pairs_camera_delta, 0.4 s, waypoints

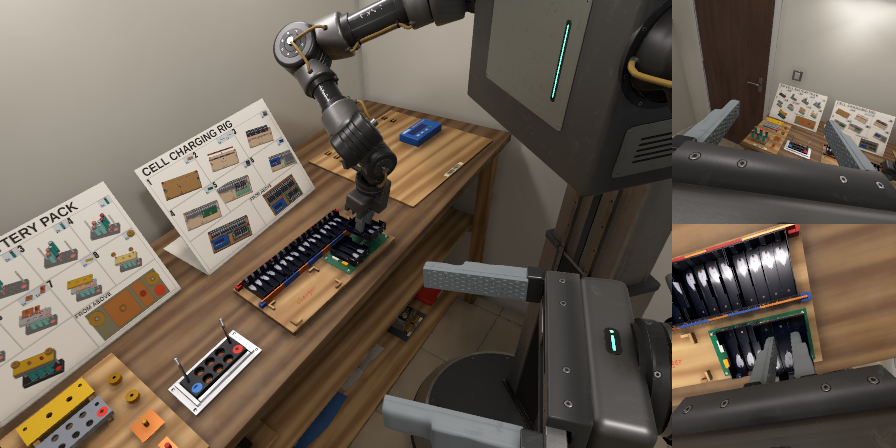R 68 -1 1081, -7 67 74, 66 -53 54, 19. L 60 76 301, -93 -9 36, 34 -58 74, 110. Base. Camera 759, -10 -77 -63

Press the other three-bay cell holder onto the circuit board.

R: position x=+1 y=+5 z=+5 rotation rx=+0.0 ry=-0.7 rz=+0.1 grip=-19 | L: position x=+0 y=+0 z=+0 | base forward=+0 left=+0 turn_left=+0.0
